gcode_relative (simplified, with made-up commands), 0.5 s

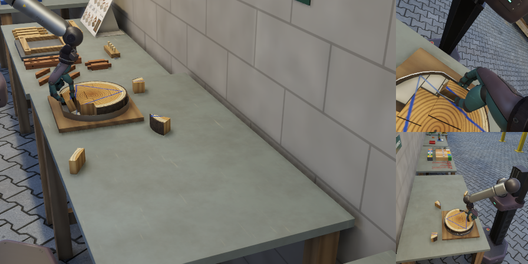R 393 108 73, 29 -5 -95, -94 15 -30, 24, tips 14 26 124, 23 65 125, 6 66 125, -10 43 56, -22 42 51. Base. Camera -149 -1881 892, 44 78 -44, 87 -49 1

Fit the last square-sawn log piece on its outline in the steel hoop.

G91 G1 X7.5 Y-1.5 Z8.7 A-0.7 B-3.7 C0.0 S31.9
M100 (thumb) -0.1 -3.3 0.3
M100 (index) 0.2 3.6 0.1
M100 (middle) 0.0 3.6 0.2
